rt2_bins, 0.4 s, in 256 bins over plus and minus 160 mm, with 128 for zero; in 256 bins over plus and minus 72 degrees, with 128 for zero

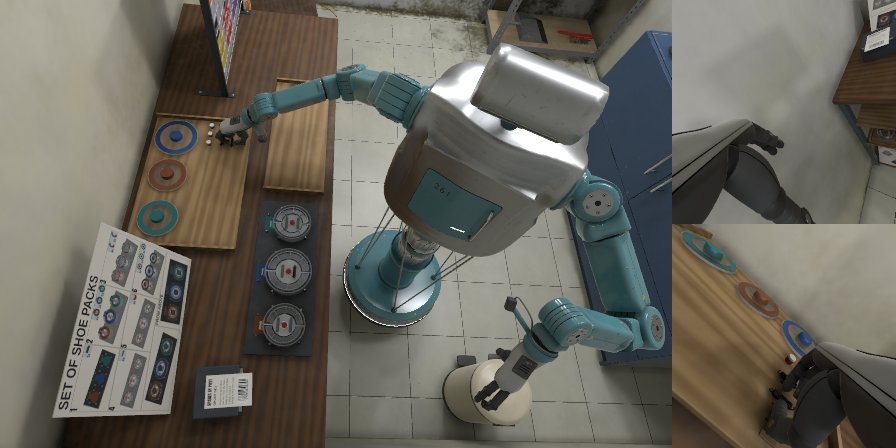R 141 -728 9, 6 -9 -99, 49 -86 11, 6, tips 17 32 107, 18 62 108, 6 44 74. L 445 251 270, 0 0 -100, -100 0 0, 96, tips 15 12 123, 21 -106 124, 4 -106 125. Base. Camera 724 -82 1176, -40 -14 -90, -52 85 9

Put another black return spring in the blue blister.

0 128 128 126 128 128 128 255 128 132 127 127 125 128 128 128 128 128 128 128 128 128 128 0 128 128 128 128 128 128 128 128 128 128 128 128
